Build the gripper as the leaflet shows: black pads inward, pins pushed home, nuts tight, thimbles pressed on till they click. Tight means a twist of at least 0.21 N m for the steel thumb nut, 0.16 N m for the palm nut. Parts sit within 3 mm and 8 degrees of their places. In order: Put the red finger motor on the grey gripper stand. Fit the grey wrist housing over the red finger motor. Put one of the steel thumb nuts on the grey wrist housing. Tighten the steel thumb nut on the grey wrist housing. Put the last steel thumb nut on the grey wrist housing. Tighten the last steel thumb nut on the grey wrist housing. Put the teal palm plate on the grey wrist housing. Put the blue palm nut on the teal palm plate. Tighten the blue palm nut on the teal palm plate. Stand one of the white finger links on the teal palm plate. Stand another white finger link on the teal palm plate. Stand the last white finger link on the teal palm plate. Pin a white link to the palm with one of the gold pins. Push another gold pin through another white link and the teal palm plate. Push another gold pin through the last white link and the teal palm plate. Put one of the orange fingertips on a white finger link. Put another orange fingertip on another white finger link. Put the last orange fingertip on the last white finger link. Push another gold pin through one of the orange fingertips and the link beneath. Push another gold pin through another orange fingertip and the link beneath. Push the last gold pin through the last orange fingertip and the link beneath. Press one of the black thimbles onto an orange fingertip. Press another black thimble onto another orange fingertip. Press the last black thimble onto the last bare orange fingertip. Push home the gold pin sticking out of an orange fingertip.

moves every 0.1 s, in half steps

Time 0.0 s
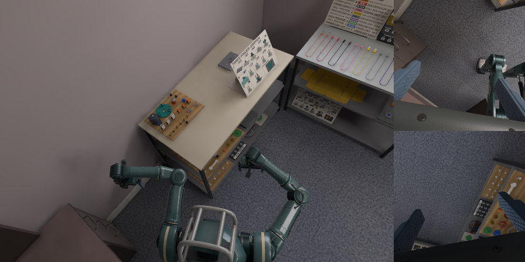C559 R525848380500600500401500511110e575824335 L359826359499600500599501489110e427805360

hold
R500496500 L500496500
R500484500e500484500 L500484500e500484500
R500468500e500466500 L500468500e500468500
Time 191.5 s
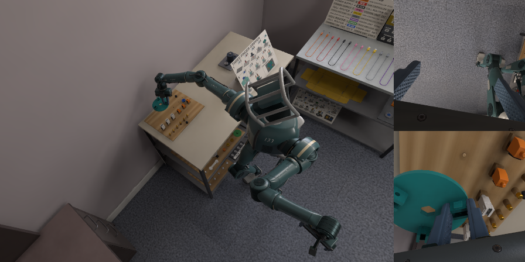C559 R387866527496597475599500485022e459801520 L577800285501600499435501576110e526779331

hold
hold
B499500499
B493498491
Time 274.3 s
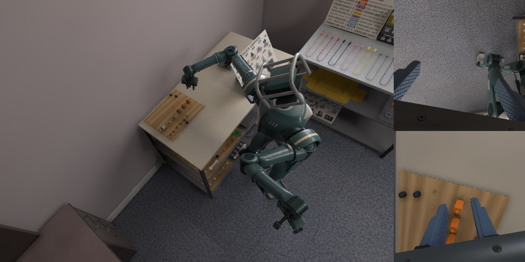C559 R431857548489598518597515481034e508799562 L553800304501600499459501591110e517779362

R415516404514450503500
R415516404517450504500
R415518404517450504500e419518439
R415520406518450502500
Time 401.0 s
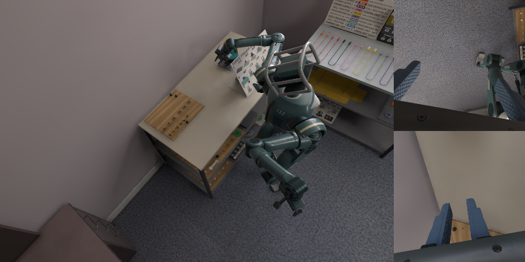C559 R483844592453585523573552455023e584800583 L557800322501600499465501594110e525779382

R420520398536470506500e417494525
R420522398537470505500e398492523
R420522398539470504500e375496515
R422522397541472503500e360502507
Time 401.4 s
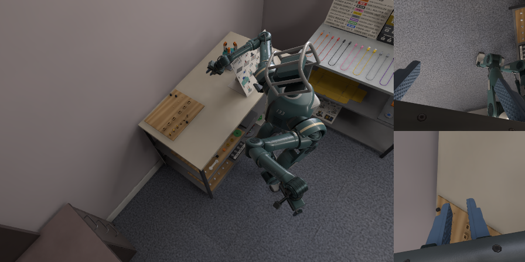C559 R466848571444576533577562489023e562799588 L557800322501600499465501594110e525780382

R420522398540474501500
R421524400540474501500
R421526400542476501500
R423526399544478500500
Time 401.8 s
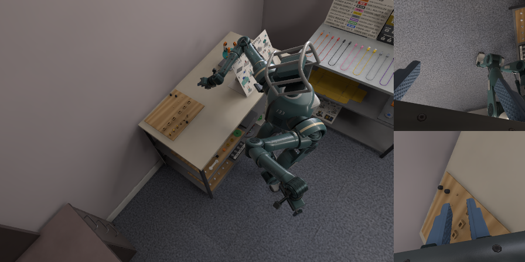C559 R451853552437565542576562518023e529801583 L557800322500600499465501594110e525779382

R422526397543478498500
R422528397545480497500
R423530399547480496500e383530393
R425530398546482494500e397528382
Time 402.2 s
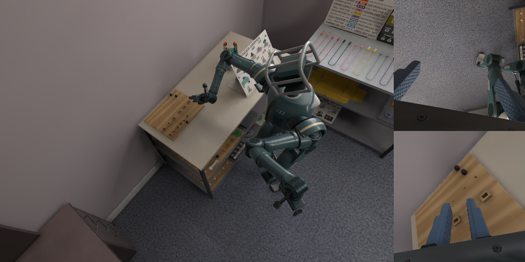C559 R432860528430549552572546552023e501808563 L557800322500600499465501594110e525779382

R425530398546484494500e415528376
R426536400548484494500e428528366
R426540402549486493500
R427542404548488494500
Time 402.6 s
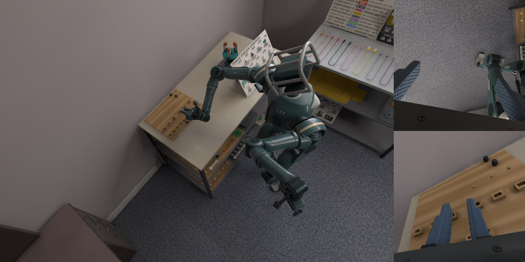C559 R416867507426533559567521572023e485815534 L557800322501600499465501594110e525779382

R435548411541490492500
R443552425531492495500
R461548449518496496500
R479540472508498498500
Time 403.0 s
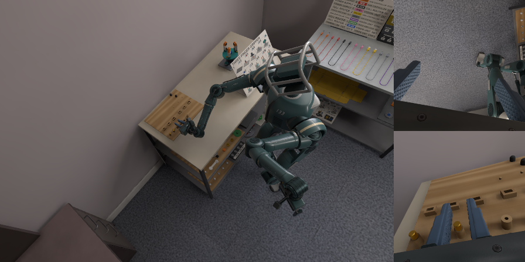C559 R404877491424521562564500577023e484825507 L557800321501600499465501594110e525779382

R491524489
R497510497499498498500
hold
hold
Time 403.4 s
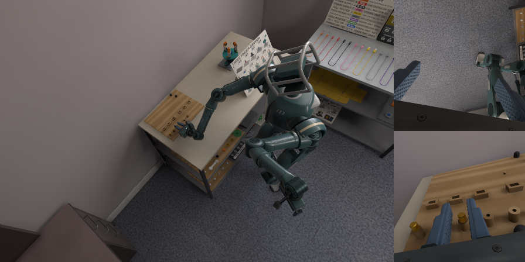C559 R403880489424520562563499578023e485827504 L557800322500600499465501594110e525779382

R497510503
R494518505501500497500
R495518504
R498512501
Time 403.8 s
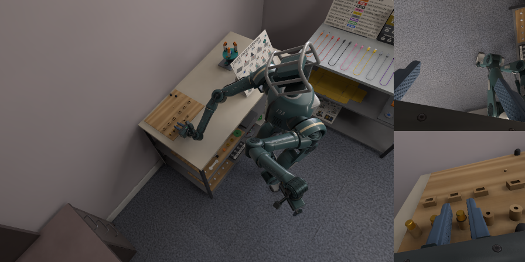C559 R402882490424521562563498578023e485829502 L557800322500600499465501594110e525779382

R500508500
hold
hold
R500500500500500500484
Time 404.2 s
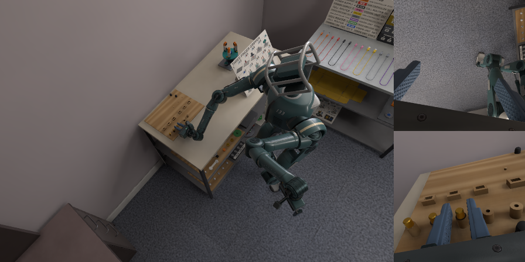C559 R402883490424521562563498578023e486830502 L557800322500600499465501594110e525779382

hold
hold
hold
hold
hold
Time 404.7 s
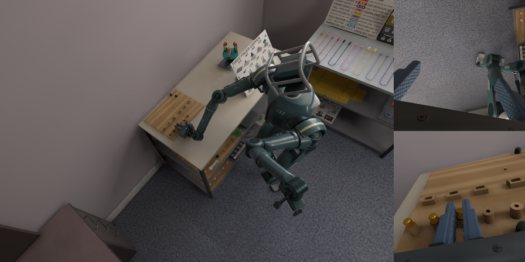C559 R402883490424521562563498578011e486830502 L557800322500600499465501594110e525779382

R500484500
R501468502
R508458512
R518458529496500500500
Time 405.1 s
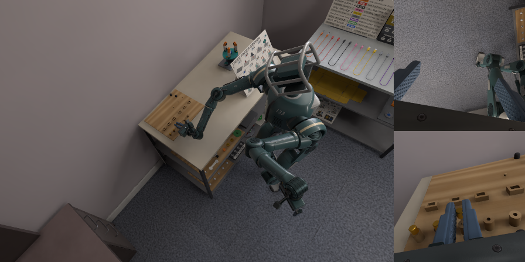C559 R403878491424521562563498578011e484826506 L557800321500600499465501594110e525779382

R535456557487502501500
R550456580479504503500e499448622
R559458596471506504500e513446635
R562460601464508503500
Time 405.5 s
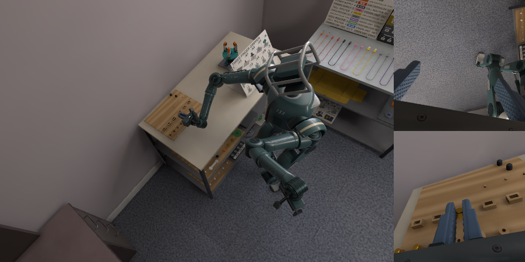C559 R411870503425527560564507577011e484816531 L557800322500600499465501594110e525779382

R564462601461510502500
R564464601461510502500
R565466602464512503500
R565466604464512503500
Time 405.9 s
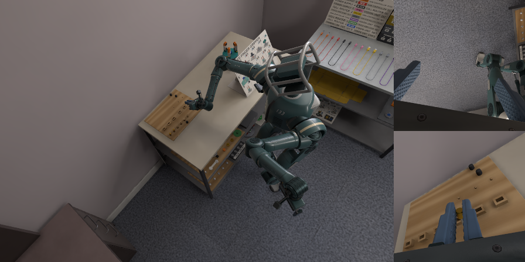C559 R426861527428543554569531566011e497808559 L557800322500600499465501594110e525779382

R565468602463512501500
R566470602465514501500
R566470602465514501500
R566470602467514500500
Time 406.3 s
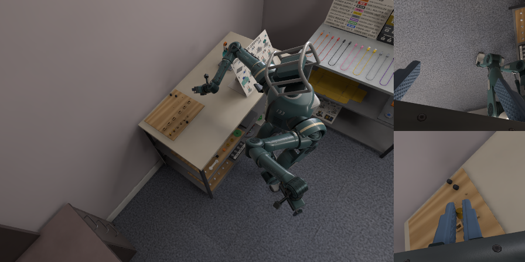C559 R441854549432556548574547548011e522803579 L557800322500600499465501594110e525779382

R566470602467514500500
R567472603466516498500e640488537
R565474604468518497500e637500521
R566476602468518497500e628504510
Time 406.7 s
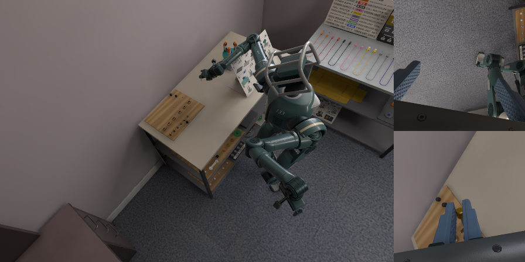C559 R455848570438568540579556526011e552800588 L557800322500600499465501594110e525779382

R566476602468518497500e616502499
R567474603470518496500e601502491
R567476603470520496500e586504487
R567478603470520496500e570504485
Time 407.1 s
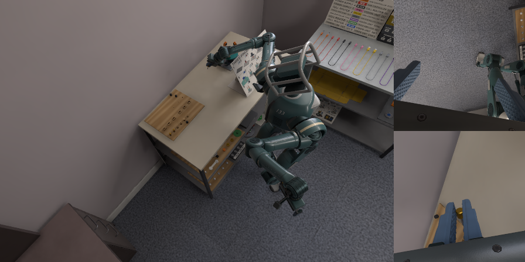C559 R470843592445577531582558502011e574801586 L557800322500600499465501594110e525779382

R567480603471522494500e553504487
R567480603471522494500e535502490
R567482603471522494500e517502494
R567486603470522492500e505502497 Le500498500
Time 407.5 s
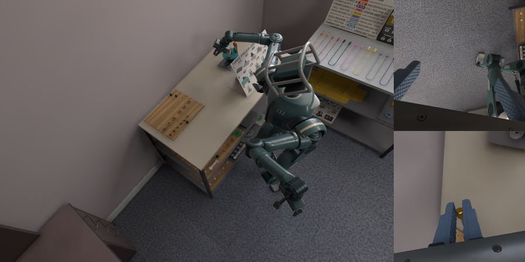C559 R483839611451584523582553479011e582802584 L557800322500600499465501594110e525779382

R567488603472524491500e491494504
R567492603473526490500e479494507
R565496602473526488500e464490512
R562502601475524489500
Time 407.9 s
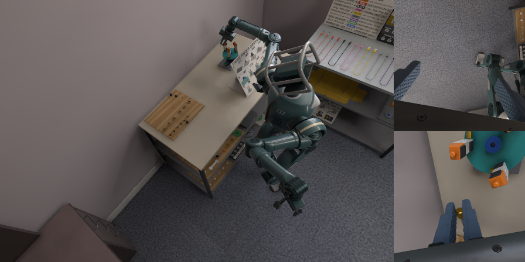C559 R499837636461591510579539452011e578801585 L557800321500600499465501594110e525779382

R555510591480520489500
R547514579485516491500
R540522572490514493500
R531540563495510494500
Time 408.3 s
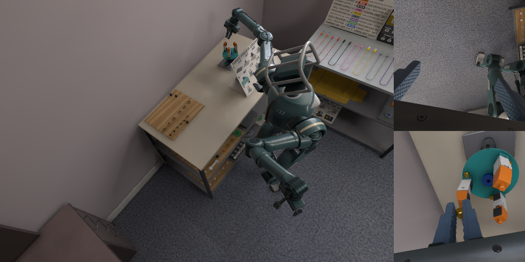C559 R510839653466594502573528438011e565798587 L557800322500600499465501594110e525779382

R520556548
R505556526501502497500
R496548506
R490540493
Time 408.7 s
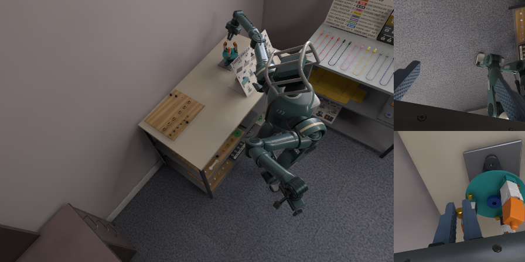C559 R512850659468595501573526436011e555802588 L557800322500600499465501594110e525779382

R491532491
R493520494
hold
hold
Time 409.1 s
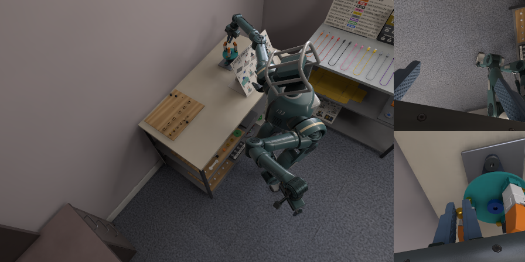C559 R511855658468595502573526436011e557804588 L557800322500600499465501594110e525779382

hold
hold
R499504498
R497508497
R497512497
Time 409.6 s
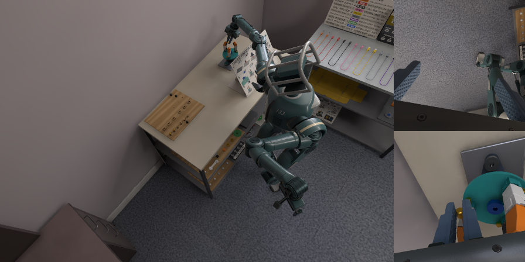C559 R510856657468595502573525436011e557805588 L557800322500600499465501594110e525779382

R497512497
hold
hold
hold
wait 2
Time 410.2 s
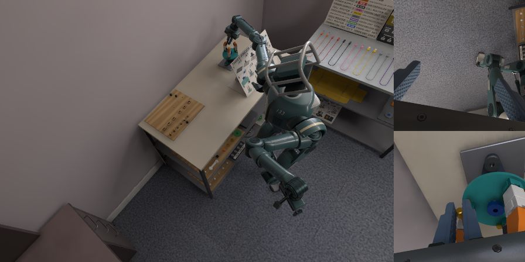C559 R510858657468595502573525436011e558806588 L557800322500600499465501594110e525779382

R500500500498500501500
R500502500
hold
hold
hold
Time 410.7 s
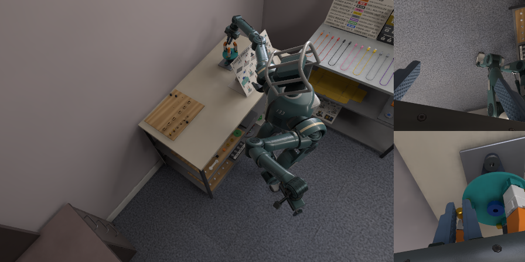C559 R510858657468595501573525436011e557806588 L557800322500600499465501594110e525779382

R498500496
R495500494
R494500492
R491500491
